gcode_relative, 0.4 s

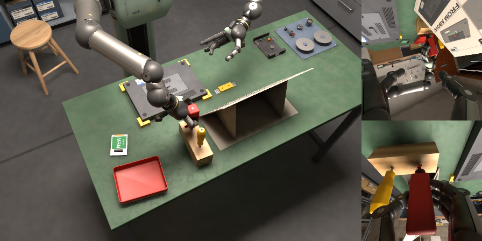R 713 -78 168, 5 54 -84, -100 9 -1, 39, tips 0 -31 145, 23 26 147, 0 26 147, -23 25 147. L 555 137 261, 38 -86 -34, 90 26 35, 71, tips 0 45 145, 23 -101 131, 0 -44 147, -23 -101 131. Base. Camera 1273 -429 1183, -47 25 -85, 46 89 1

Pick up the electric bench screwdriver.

T1 G91 G1 X-0.2 Y-0.3 Z2.2 A0.0 B0.0 C0.0 S21.9
T1 M100 (thumb) 0.0 8.9 -3.0
T1 M100 (index) 0.0 -5.9 -2.1
T1 M100 (middle) 0.0 -5.8 -2.1
T1 M100 (ring) 0.0 -6.5 -1.2
T2 G91 G1 X3.8 Y-4.9 Z-5.5 A0.0 B0.0 C0.0 S71.7
